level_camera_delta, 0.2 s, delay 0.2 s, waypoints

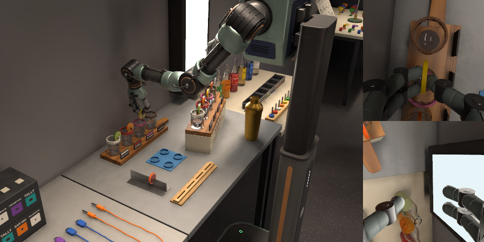R 169 676 1919, -40 88 24, -75 -47 47, 47, tips 0 -33 146, 12 32 147, -12 32 147. L -186 835 1614, 10 96 24, 88 3 -48, 2, tips 0 10 145, 12 -8 146, -12 -9 146. Base. Camera 970, 0 48 88, 100 0 0

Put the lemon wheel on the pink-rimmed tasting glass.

R500500500500500500501t500500500i500500500m500500500 L501516500500500499498t500494497i500504498m500504498 B500501500
